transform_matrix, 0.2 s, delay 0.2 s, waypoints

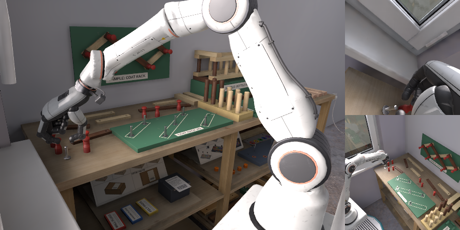R 721 195 58, 17 -12 -98, 55 84 -1, 11, tips 24 43 154, 25 89 156, 9 62 105, -14 57 94, -30 55 84. Base. Camera -38 579 444, 59 -73 -34, -77 -63 3
matrix: -0.821 0.546 0.169 0.721 0.532 0.838 -0.123 0.195 -0.209 -0.011 -0.978 0.058; gripper: 0.011; thumb: 0.024 0.043 0.154; index: 0.025 0.089 0.156; middle: 0.009 0.062 0.105; ring: -0.014 0.057 0.094; little: -0.030 0.055 0.084
base: 0.000 0.000 0.000

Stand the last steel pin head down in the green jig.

matrix: -0.819 0.547 0.173 0.722 0.534 0.837 -0.114 0.196 -0.207 -0.002 -0.978 0.054; gripper: 0.010; little: -0.030 0.056 0.084
